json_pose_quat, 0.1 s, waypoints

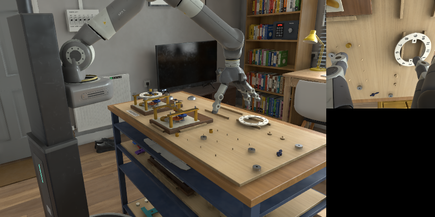R 573 -376 120, 3 0 -100, 96 -29 3, 152, tips 0 -90 176, 30 122 159, 0 89 178, -30 125 157. Base. Camera -375 -1000 461, 63 72 -30, 74 -67 -5
{"arm": {"position": [0.573, -0.376, 0.120], "rotation": [0.009, 0.803, 0.596, 0.010], "gripper": 0.152, "thumb": [0.000, -0.090, 0.176], "index": [0.030, 0.122, 0.159], "middle": [0.000, 0.089, 0.178], "ring": [-0.030, 0.125, 0.157]}, "base": [0.000, 0.000, 0.000]}

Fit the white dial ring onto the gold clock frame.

{"arm": {"position": [0.641, -0.405, 0.098], "rotation": [0.010, 0.779, 0.627, 0.008], "thumb": [0.000, -0.092, 0.176], "index": [0.030, 0.126, 0.156], "ring": [-0.030, 0.124, 0.158]}}
